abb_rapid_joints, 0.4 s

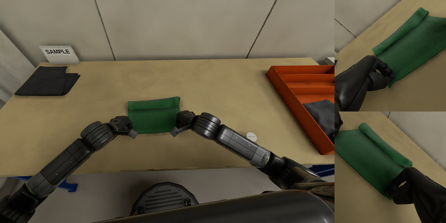R joints 18 37 -43 125 14 -75 47, 390 -117 15, 4 10 -99, 98 18 6, 0, tips 11 51 120, 21 45 124, 4 59 123, -13 50 121, -27 52 109. L joints 20 38 -44 124 16 -74 48, 399 121 15, 3 -10 -99, -98 17 -5, 0, tips 12 -55 121, 21 -58 125, 4 -64 124, -13 -58 122, -28 -60 109. Torso joints 305. Base. Head -8 52. Camera 79 -10 586, 58 -9 -81, -14 -99 0
T_ROB_R: MoveAbsJ [18.1,36.6,-43.5,125.4,14.2,-75.0,47.4], vmax, fine, tool0;
T_ROB_R: g_MoveTo 0.0;
T_ROB_R: Set_thumb [11.1,51.4,120.2];
T_ROB_R: Set_index [20.7,44.9,123.6];
T_ROB_R: Set_middle [3.9,58.7,123.3];
T_ROB_R: Set_ring [-12.6,50.0,121.4];
T_ROB_R: Set_little [-27.2,51.7,109.2];
T_ROB_L: MoveAbsJ [20.4,37.5,-44.3,123.7,16.5,-74.2,47.8], vmax, fine, tool0;
T_ROB_L: g_MoveTo 0.0;
T_ROB_L: Set_thumb [11.9,-54.9,121.1];
T_ROB_L: Set_index [20.9,-57.8,124.8];
T_ROB_L: Set_middle [4.3,-64.2,123.5];
T_ROB_L: Set_ring [-12.6,-58.1,121.8];
T_ROB_L: Set_little [-28.0,-60.4,109.3];
Set_torso [304.6];
Set_base [0.0,0.0,0.0];
Set_head [-8.0,52.1];

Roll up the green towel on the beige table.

T_ROB_R: MoveAbsJ [18.5,36.8,-43.1,125.8,15.2,-76.0,47.3], vmax, fine, tool0;
T_ROB_R: g_MoveTo 27.1;
T_ROB_R: Set_thumb [15.0,22.8,124.3];
T_ROB_R: Set_index [21.5,69.9,125.7];
T_ROB_R: Set_middle [3.8,68.7,125.4];
T_ROB_R: Set_ring [-12.6,72.4,122.5];
T_ROB_R: Set_little [-28.2,70.3,109.4];
T_ROB_L: MoveAbsJ [20.9,37.8,-43.9,124.1,17.6,-75.2,47.7], vmax, fine, tool0;
T_ROB_L: g_MoveTo 27.7;
T_ROB_L: Set_thumb [15.2,-24.5,125.2];
T_ROB_L: Set_index [20.9,-71.3,125.8];
T_ROB_L: Set_middle [4.3,-71.5,125.7];
T_ROB_L: Set_ring [-12.6,-69.3,121.8];
T_ROB_L: Set_little [-28.0,-70.9,109.4];
Set_base [0.0,0.1,0.0];
